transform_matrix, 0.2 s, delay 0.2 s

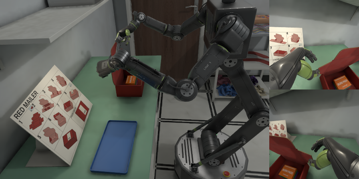R 606 -189 1038, 1 71 -70, 100 0 1, 32, tips 15 23 124, 24 70 126, 6 70 125, -10 40 66, -21 39 59. L 610 193 1037, 1 -71 -71, -100 -2 0, 32, tips 15 -23 124, 24 -70 125, 6 -70 126, -10 -40 66, -22 -39 60. Base. Camera 308 1133 1517, 16 -83 -53, -99 -13 -8
right matrix: -0.007 1.000 0.006 0.606 0.705 0.000 0.710 -0.189 0.710 0.009 -0.705 1.038; gripper: 0.032; thumb: 0.015 0.023 0.124; index: 0.024 0.070 0.126; middle: 0.006 0.070 0.125; ring: -0.010 0.040 0.066; little: -0.021 0.039 0.059
left matrix: 0.011 -1.000 0.012 0.610 -0.706 -0.016 -0.708 0.193 0.708 -0.001 -0.706 1.037; gripper: 0.032; thumb: 0.015 -0.023 0.124; index: 0.024 -0.070 0.125; middle: 0.006 -0.070 0.126; ring: -0.010 -0.040 0.066; little: -0.022 -0.039 0.060
base: 0.000 0.000 0.000

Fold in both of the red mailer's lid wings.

right matrix: -0.012 1.000 -0.003 0.612 0.704 0.010 0.710 -0.155 0.710 0.007 -0.705 1.003; thumb: 0.015 0.024 0.125; middle: 0.006 0.071 0.126; ring: -0.010 0.040 0.067
left matrix: 0.011 -1.000 0.012 0.610 -0.706 -0.016 -0.708 0.159 0.708 0.000 -0.706 1.001; thumb: 0.015 -0.023 0.125; index: 0.024 -0.071 0.125; middle: 0.006 -0.071 0.126; ring: -0.010 -0.040 0.065; little: -0.021 -0.039 0.060
